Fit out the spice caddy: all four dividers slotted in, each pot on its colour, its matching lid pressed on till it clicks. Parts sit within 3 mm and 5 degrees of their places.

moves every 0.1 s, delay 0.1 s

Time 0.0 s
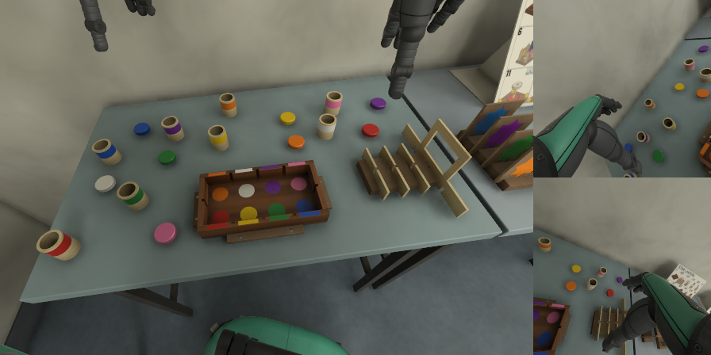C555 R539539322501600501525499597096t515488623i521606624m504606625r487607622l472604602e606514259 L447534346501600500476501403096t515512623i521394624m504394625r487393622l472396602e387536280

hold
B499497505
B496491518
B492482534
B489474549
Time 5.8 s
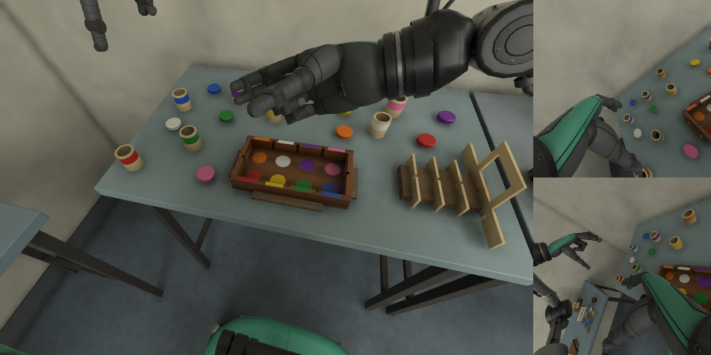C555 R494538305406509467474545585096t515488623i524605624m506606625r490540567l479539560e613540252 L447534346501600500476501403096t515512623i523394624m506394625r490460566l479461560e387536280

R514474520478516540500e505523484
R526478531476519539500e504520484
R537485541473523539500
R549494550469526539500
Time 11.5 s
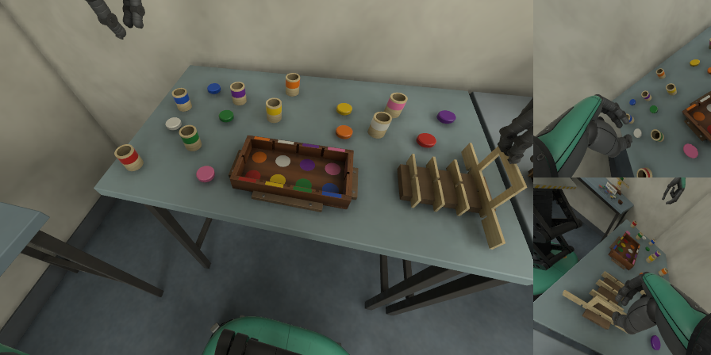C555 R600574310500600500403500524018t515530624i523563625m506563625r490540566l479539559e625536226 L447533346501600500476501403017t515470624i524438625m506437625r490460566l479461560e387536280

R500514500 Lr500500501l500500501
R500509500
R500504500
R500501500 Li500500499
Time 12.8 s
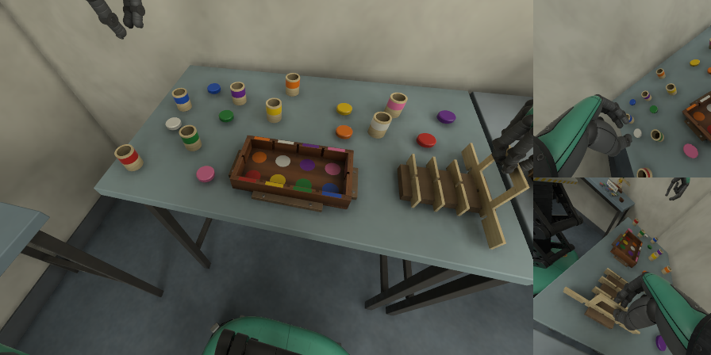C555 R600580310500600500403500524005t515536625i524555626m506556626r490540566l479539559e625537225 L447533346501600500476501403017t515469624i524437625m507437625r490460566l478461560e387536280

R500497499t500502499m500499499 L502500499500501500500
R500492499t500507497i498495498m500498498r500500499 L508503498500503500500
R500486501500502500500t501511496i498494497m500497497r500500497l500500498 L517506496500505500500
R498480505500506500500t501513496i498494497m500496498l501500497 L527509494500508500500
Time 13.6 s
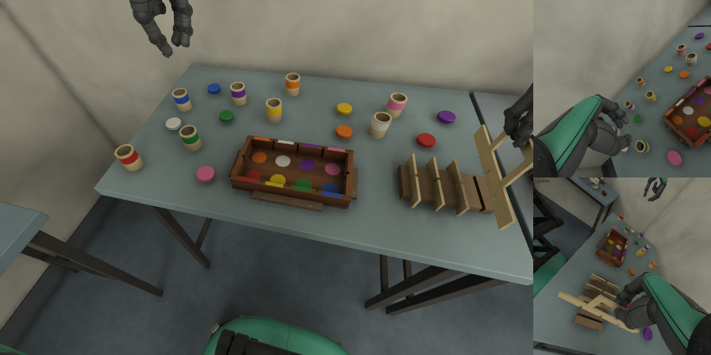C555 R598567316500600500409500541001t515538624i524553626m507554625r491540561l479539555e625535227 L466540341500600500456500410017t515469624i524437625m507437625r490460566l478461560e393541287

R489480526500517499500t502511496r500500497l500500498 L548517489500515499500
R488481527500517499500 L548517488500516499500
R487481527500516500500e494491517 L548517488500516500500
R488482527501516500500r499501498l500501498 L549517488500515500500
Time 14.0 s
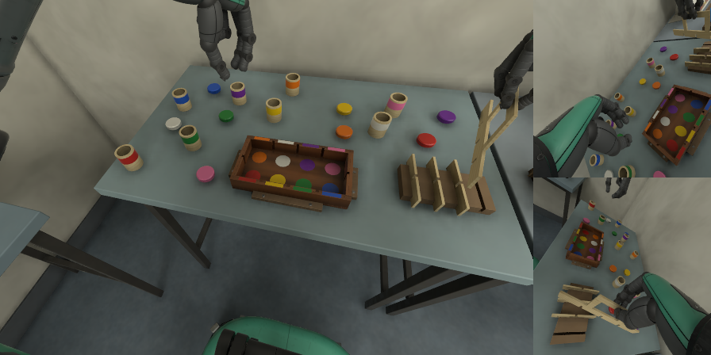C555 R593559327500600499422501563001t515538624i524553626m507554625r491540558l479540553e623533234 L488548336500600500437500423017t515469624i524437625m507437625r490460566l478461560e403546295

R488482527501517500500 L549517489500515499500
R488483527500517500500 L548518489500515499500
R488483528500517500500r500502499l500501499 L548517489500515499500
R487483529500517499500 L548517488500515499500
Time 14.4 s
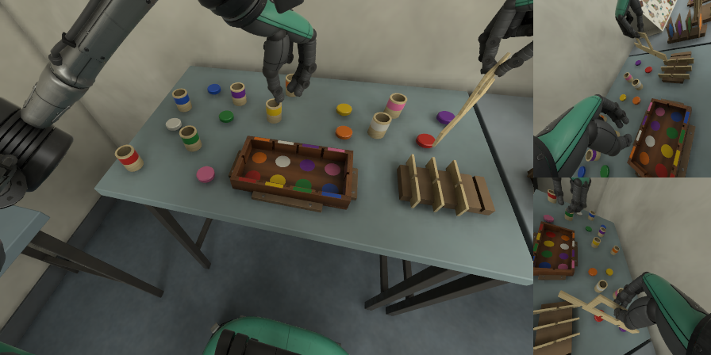C555 R588551340499600499441500580001t515538624i524553626m507554625r490541557l478541551e619530243 L509556331500600500421500439017t515469624i524437625m507437625r490460566l478461560e417552301

R487483528501516499500 L548518488501515500500e532505509
R487484528501516499500 L548518489501515500500
R488485527500516500500 L548517489500515499500
R489487524500514500500 L548517489500516499500
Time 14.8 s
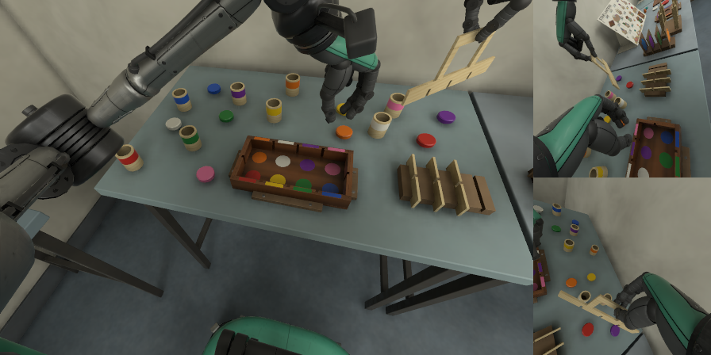C555 R582544352500600499462500593001t515538624i524553626m507554625r490542556l478541551e613525253 L531564326499600500409499459017t515469624i524437625m507437625r490460566l478461560e432554305

R491490519501511499500 L548518489500516499500
R494493513501508499500 L548518489500515499500
R497495507500505500500 L548518489500515499500
R499497503 L548518489500515499500
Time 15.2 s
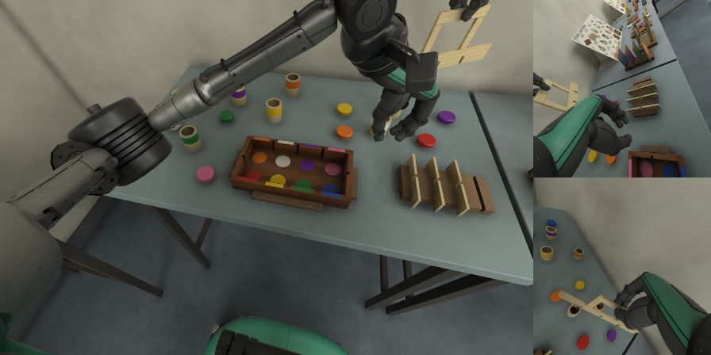C555 R579540360500600500477500597001t515538624i524553626m507554625r490542556l478541551e607521260 L552572321499600500402499482017t515469624i524437625m507437625r490460566l478461560e449556306

L548519489501515499500
R500500499501500500500 L548519489501515499500
R500500499 L548519489500515499500e542486491
L547520489500515500500e542476491
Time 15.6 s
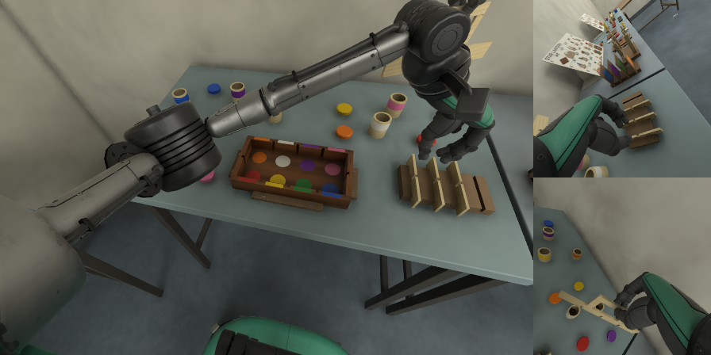C555 R579540360500600500478500598001t515538624i524553626m507554625r490542556l478541551e606521261 L573580316499600500400499505017t515469624i524437625m507437625r490460566l478461560e468555303

Re500496499 L542520492500513499500e541476488
L531518494500510499500e533484486
L519514497500507499500e523490488
L509509499e510494494
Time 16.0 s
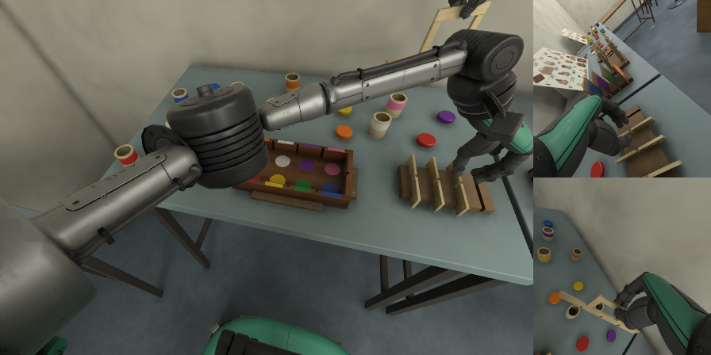C555 R579540360499600500478500598001t515538624i524553626m507554625r490542556l478541551e606520260 L589589312499600500403499524017t515469624i524437625m507437625r490460566l478461560e486546297

L502503501
Rt503511496i499494498m499494497
hold
L500500500
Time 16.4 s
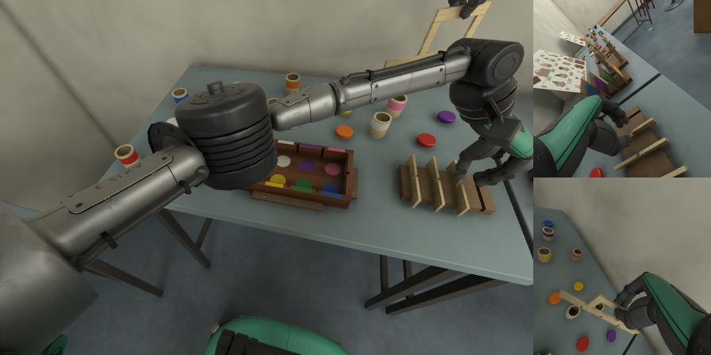C555 R579540360500600500478500598001t516538624i524553626m506554625r490542556l478541551e606520260 L591590312500600500403500525017t515469624i524437625m507437625r490460566l478461560e489544296

hold
L499501500
L498503500500499500500
L497507501e495499503
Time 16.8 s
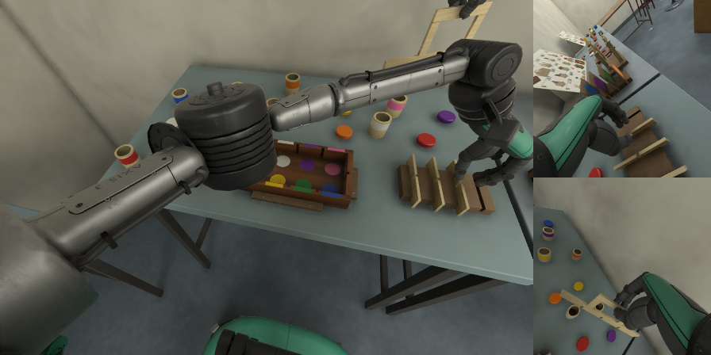C555 R579540360500600500478500598001t516538624i524553626m506554625r490542556l478541551e606520260 L590591312500600500403500525017t515469624i524437625m507437625r490460566l478461560e488545296

L498512501500499500500e496498503
L499514500e498499501
L500510499e499499500
L500504500e499498500
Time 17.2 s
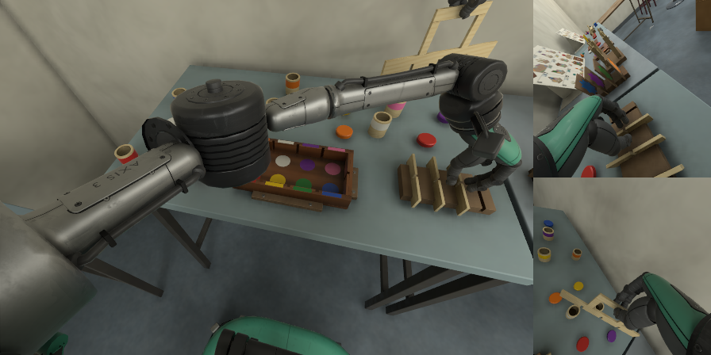C555 R579540360500600500478500598001t516538624i524553626m506554625r490542556l478541551e606520260 L590596313499600500403500524017t515469624i524437625m507437625r490460566l478461560e487545296

hold
hold
Lt500498500m500502500
Lt500495500i500504500m500505500
hold
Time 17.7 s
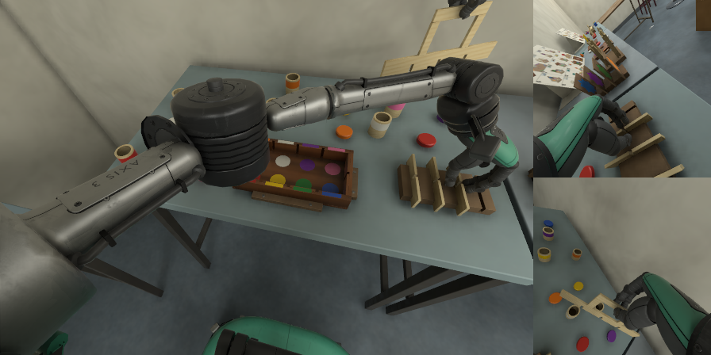C555 R579540360500600500478500598001t516538624i524553626m506554625r490542556l478541551e606520260 L590597313500600500403500524016t515469624i524437625m507438625r490460566l478461560e487544297

Lt500495500m500505500
Lt500495500i500504500m500505500
Li500504500m500505500
Lt500495500i500504500m500505500
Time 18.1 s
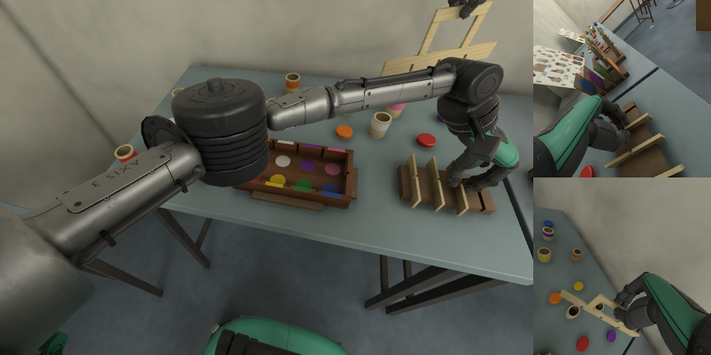C555 R579540360500600500478500598001t516538624i524553626m506554625r490542556l478541551e606520260 L590597313500600500403500524004t515463625i524442625m507444626r490460566l478461560e487544297

Lt500500499i500504500m499500499
Lt500500499i500504500m499500499
Lt500496499i499500500m499503499
Lt500490498i499501499m500506499r500500499l500500499
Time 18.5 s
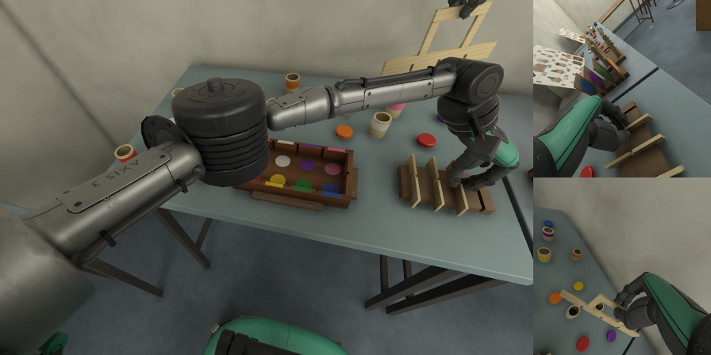C555 R579540360500600500478500598001t516538624i524553626m506554625r490542556l478541551e606520260 L590597313500600500403500524003t515463624i524446626m506445625r490460566l478461560e487544297

Lt501486496i499503498m500507497r500500497l501500497
Lt501486496i499505498m500508497
L500495500m499508496r500500497l501499497
L500489500r500500497l501499497
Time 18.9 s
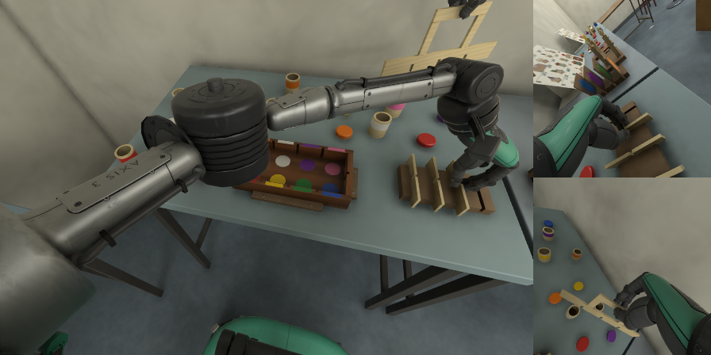C555 R579540360500600500478500598001t516538624i524553626m506554625r490542556l478541551e606520260 L590597313500600500403500524000t515460625i523445625m507445626r490460564l479461557e487544297

L495479500m499509496r500500497e492486508
L488472501500499499500e483481515
L473472505t502488496i499506498m499508496r500500497l500500498e468483521
L458476507498499500500e455494522
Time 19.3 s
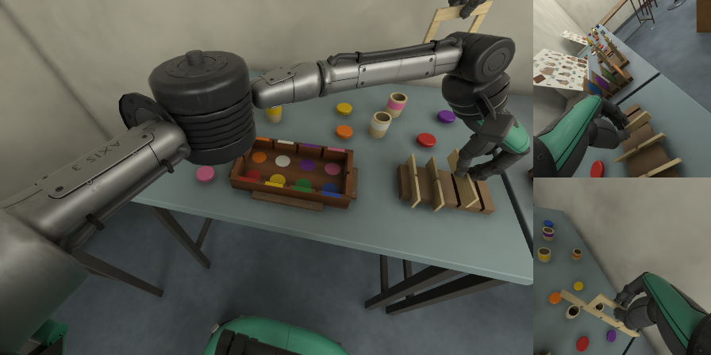C555 R579540360499600500478500598001t516538624i524553626m506554625r490542556l478541551e606520260 L586587313501600500403501523000t515460625i523445625m507446626r490460561l479460554e483539300

L449483508498499500500e447501520
L447489508498499499500r500499498l500499498e445502516
L446495508e445503511
L445498509498500500500e446504506
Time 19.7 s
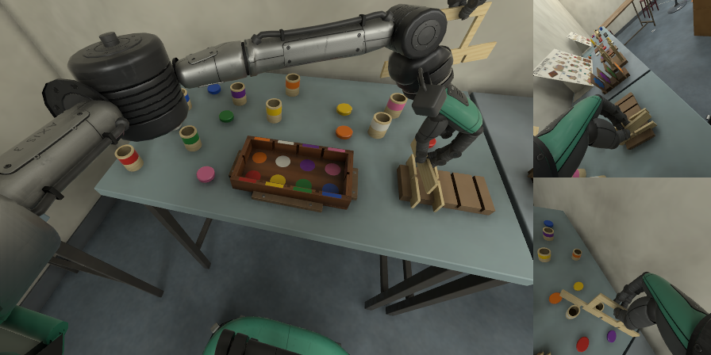C555 R579540360499600500478500598001t516538624i524553626m506554625r490542556l478541551e606520260 L565580317502600498402502521000t516460625i524445625m506446626r490460558l479459552e462537309

L445500509498499500500r499499499l500499499e447504502
L445502509e448505497
Rt501511497i498492497m499495498 L445506509498499500500e450506493
L446508508t500488496r500498499e453506489
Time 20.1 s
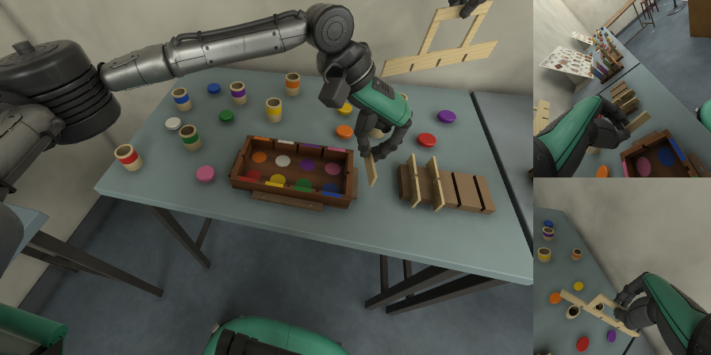C555 R579540360499600500478500598001t516538624i524553626m506554625r490542556l478541551e606520260 L541581321503600497402503520000t516460625i524445625m506446626r490459557l478458551e438539310

L457511506e463506489
L471513505499500500500
L485512503
L495506501
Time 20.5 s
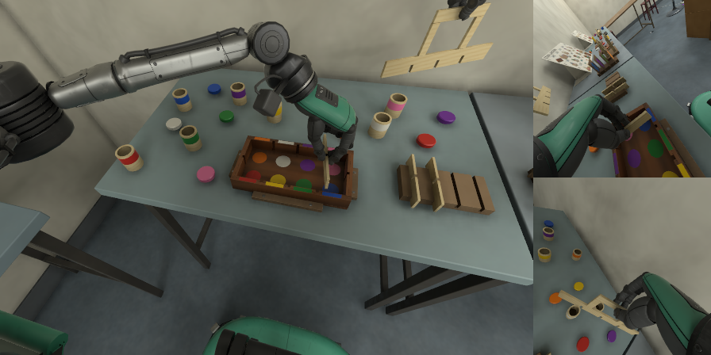C555 R579540360500600500478500598001t515538624i525553626m505554625r490542556l478541551e606520260 L525586323504600496402504519000t515460625i523445625m506446626r490457556l478458551e422542306

L499502500
L500501500
hold
hold
hold
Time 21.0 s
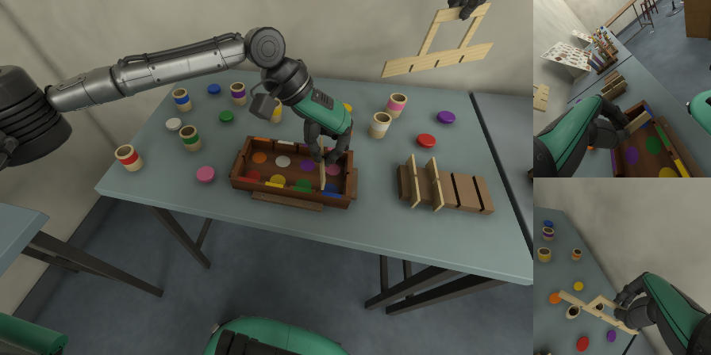C555 R579540360500600500478500598001t515538624i525553626m505554625r490542556l478541551e606520260 L524587323503600495402504519000t515460625i523445625m506446626r490457556l478458551e421543305

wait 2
L500499500500504501500
L500499500499508501500
L501500501499509501500
L501500501500509501500
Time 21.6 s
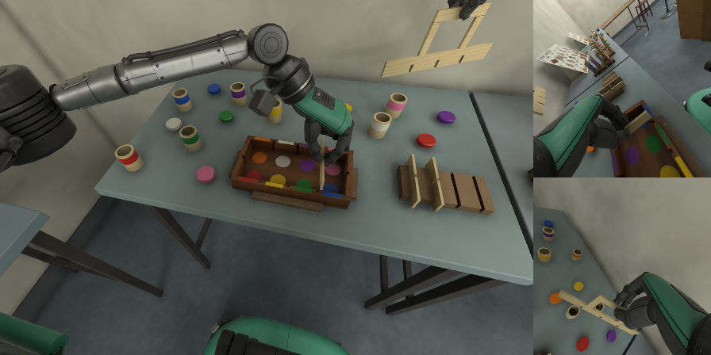C555 R579540360500600500478500598001t515538624i525553626m505554625r490542556l478541551e606520260 L524587324502600495403503525000t515460625i523445625m506446626r490457556l478458551e422543306

L500500500500506501500
hold
hold
hold
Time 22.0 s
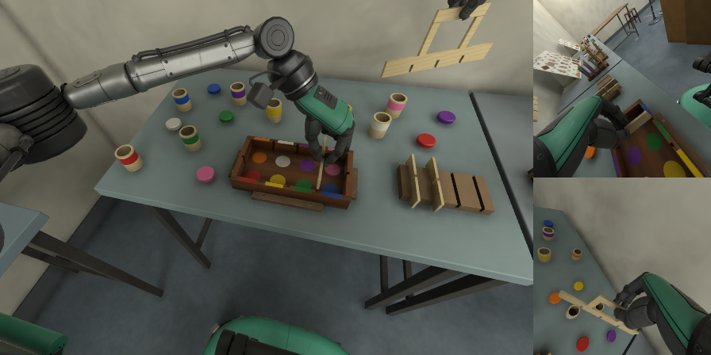C555 R579540360500600500478500598001t515538624i525553626m505554625r490542556l478541551e606520260 L524587324500600494406502533000t515460625i523445625m506446626r490457556l478458551e425543307

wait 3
L500501500
L500503500
L500505500
L500505500
L501504501
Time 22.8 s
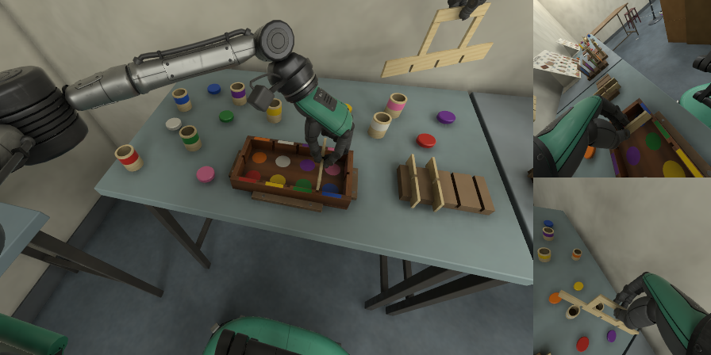C555 R579540360500600500478500598001t515538624i525553626m505554625r490542556l478541551e606520260 L524588324500600494406502533000t515460625i523445625m506446626r490457556l478458551e425544306

L501502502t500489496m500508495
L500503501
L500505500
hold
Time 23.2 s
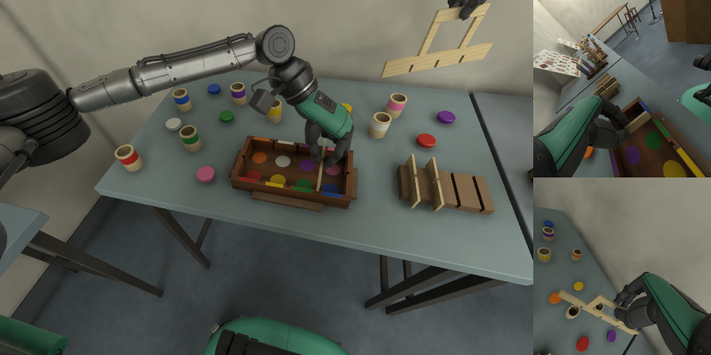C555 R579540360500600500478500598001t515538624i525553626m505554625r490542556l478541551e606520260 L524590324500600494406502533000t515461625i523445625m507447625r490457556l478458551e425545306

L500501500
Lt500490497i499504498m499507497
Lt499492497m499506497
hold
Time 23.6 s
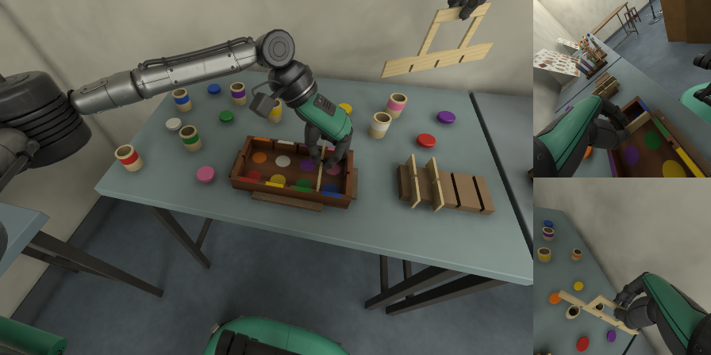C555 R579540360500600500478500598001t515538624i525553626m505554625r490542556l478541551e606520260 L524591324500600494406502533000t515461625i523445625m507447625r490457556l478458551e426545306

L500502500501500500500i500503499
L501505500502500500500l500500501
L500509500
L500513500t500490497i499504499
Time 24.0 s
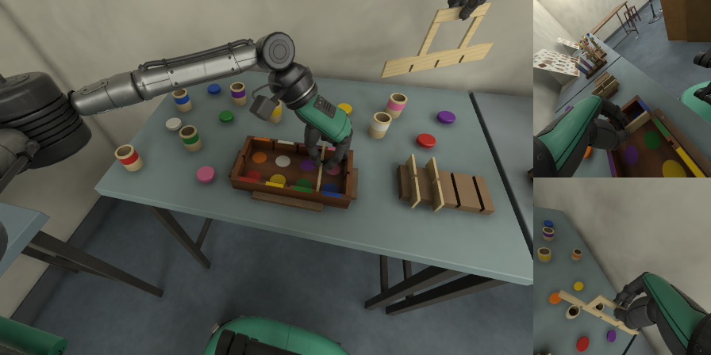C555 R579540360500600500478500598001t515538624i525553626m505554625r490542556l478541551e606520260 L525592324500600496406502533000t515461625i524445625m507447625r490457556l478458551e426545306

L500512500t500491498
L500507500
hold
Lt499491497
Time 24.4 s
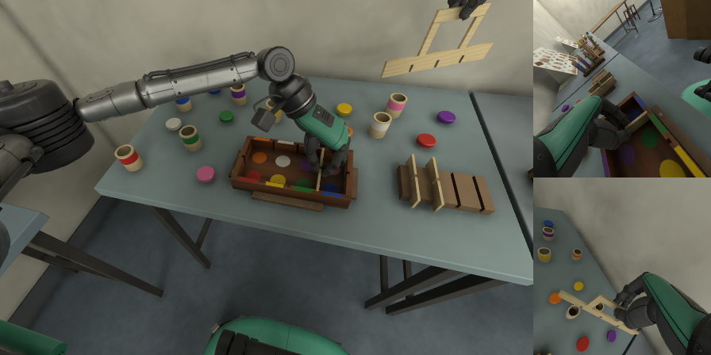C555 R579540360500600500478500598001t515538624i525553626m505554625r490542556l478541551e606520260 L525597324500600496406502533000t516461625i524445625m507447625r490457556l478458551e426547306

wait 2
Lt499493498i500503499m499505498
Lt500497499i500501499m500502499
Lt500501500i500499500m500499500
Lt500501500m500499500
Lt500502500i500498500m500498500
Lt500502500i500497500m500498500
Lt500506500i500495500m500495500r500500501l500500501
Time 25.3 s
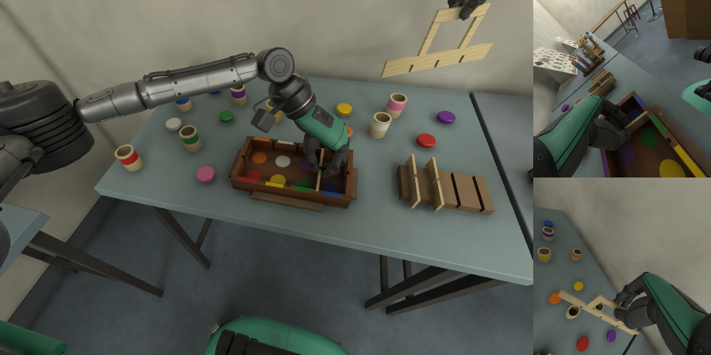C555 R579540360500600500478500598001t515538624i525553626m505554625r490542556l478541551e606520260 L525597324500600496406502533004t516463625i524443625m506445626r490457556l478458551e425548306

Lt500507499i500494500m500493499r500503503l501502503
Lt500505499i500496500m500494500r500502506l501503504
Lr500501504l500501504
L500499500r500500503l500500503
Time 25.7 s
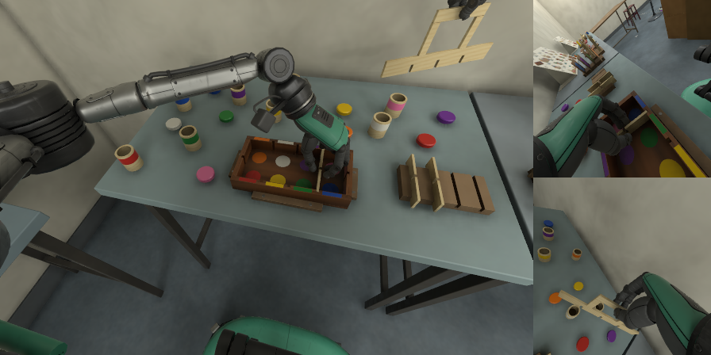C555 R579540360500600500478500598001t515538624i525553626m505554625r490542556l478541551e606520260 L525597324500600496406502533016t516469624i524437625m507438625r490459559l478460554e425548306

L500491500r500500502l500500503e501491503
L502481499t499500500r500500502e502489504
L516480497r500500502e513491506
L533484495501499500500r500500502l501500501
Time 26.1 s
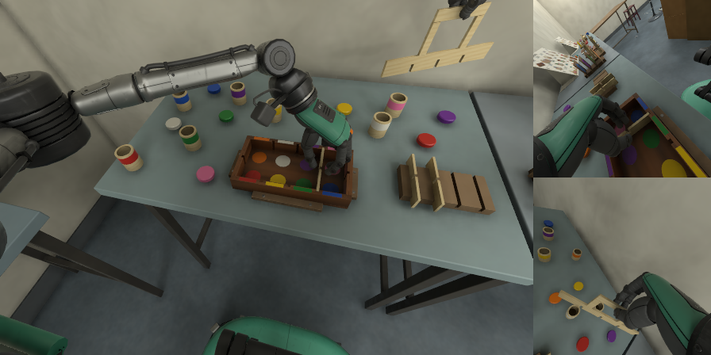C555 R579540360500600500478500598001t515538624i525553626m505554625r490542556l478541551e606520260 L525593324500600496406501533018t515470624i524437625m507437625r490459563l478461558e425545306

Rt503512496i497492497m500496498 L543489493501498501500r500500502l501500501
L546492492501497501500
L547495492501497500500r500501501l500500501
L547496493502498499500e541495501
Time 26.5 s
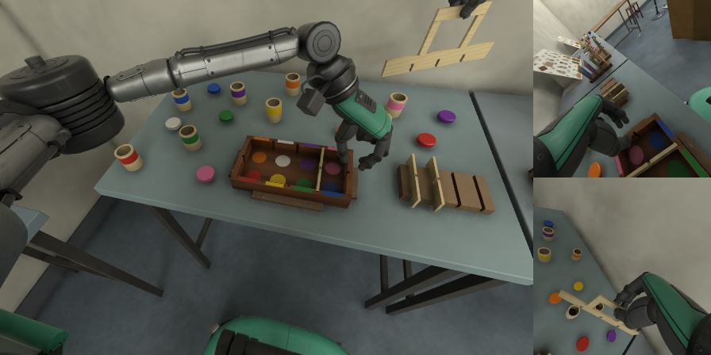C555 R579540360500600500478500598001t515538624i524553626m506554625r490542556l478541551e606520260 L542587321499600497405500531018t515470624i524437625m507437625r490459565l479461559e440542310

L547497492502498499500e542494499
L547499492502497500500e543495496
L547502492e545497492
L547502493502498499500e544497489
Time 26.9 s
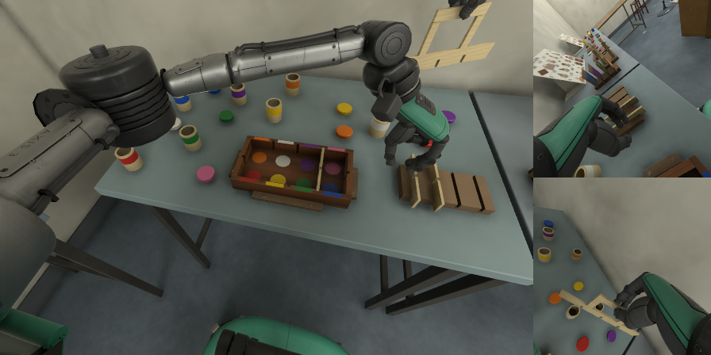C555 R579540360500600500478500598001t515538624i524553626m506554625r490542556l478541551e606520260 L562587318499600498404499527018t515470624i524437625m507437625r490460566l478461560e459540309

L538506494502498499500
L526510496501498499500
L513509498
L504505500
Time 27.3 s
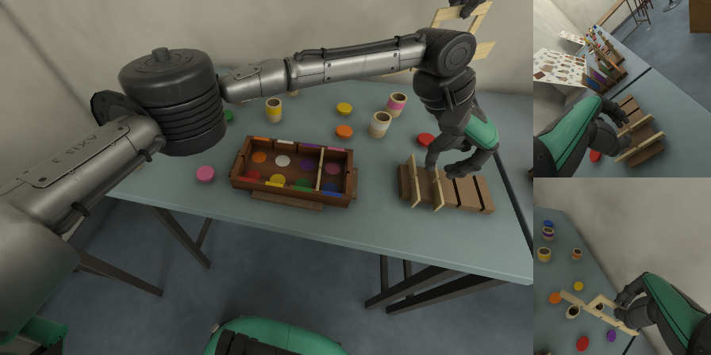C555 R579540360500600500478500598001t515538624i524553626m506554625r490542556l478541551e606520260 L579589316499600499403499525018t515470624i524437625m507437625r490460566l478461560e475540304

hold
L499500500
hold
hold
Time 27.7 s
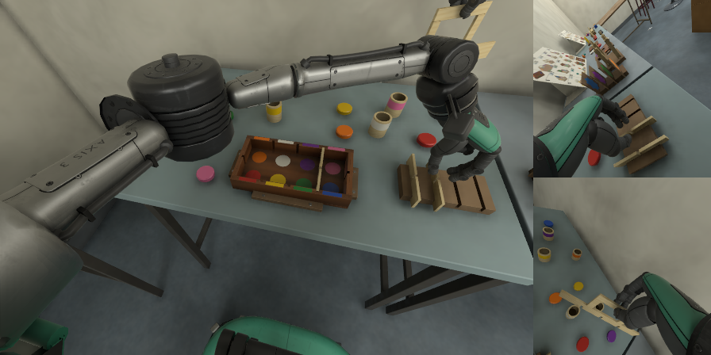C555 R579540360500600500478500598001t515538624i524553626m506554625r490542556l478541551e606520260 L580590315500600500403500525018t515470624i524437625m507437625r490460566l478461560e476541304

L500502499500499500500
Rt502511496 L500506498
L499511498
L499514499
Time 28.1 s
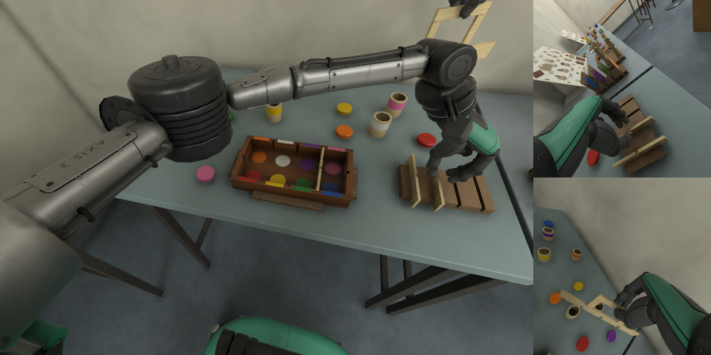C555 R579540360500600500478500598000t515538624i524553626m506554625r490542556l478541551e606520260 L580592315500600500403500524018t515470624i524437625m507437625r490460566l478461560e476542304

L500511500
L500505500
L500501500
hold
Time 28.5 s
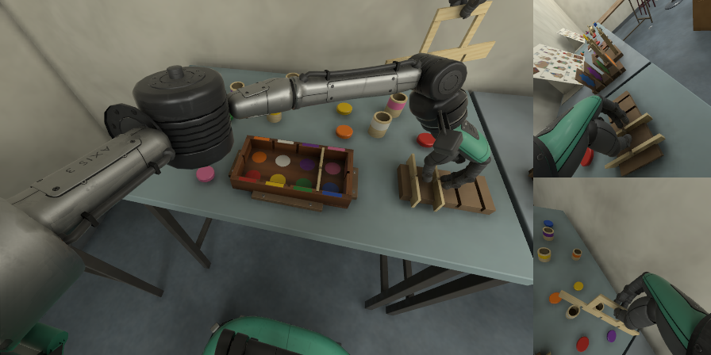C555 R579540360500600500478500598001t515538624i524553626m506554625r490542556l478541551e606520260 L580596315500600500403500524018t515470624i524437625m507437625r490460566l478461560e476544303

hold
Lt500498500i500503500m500503500
Lt500496500i500505500m500505500
Lt500496500i500505500m500506500
Lt500496500i500505500m500506500
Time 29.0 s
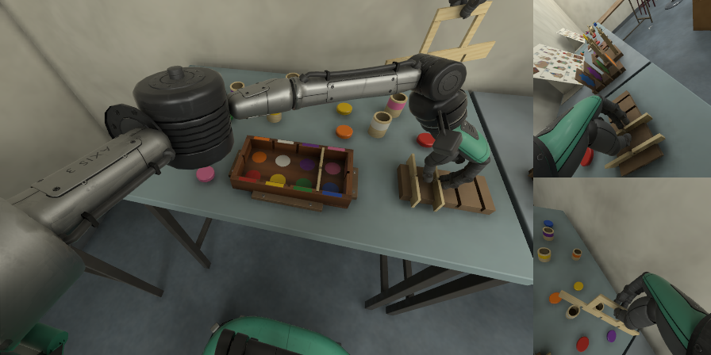C555 R579540360500600500478500598001t515538624i524553626m506554625r490542556l478541551e606520260 L580596315500600500403500524012t515467624i524440625m507441626r490460566l478461560e476544303

Lt500496500i500505500m500506500
Lt500496500i500505500m500506500
Lt500496500i500506500m500501499
Lt500499500i500502500m500502499
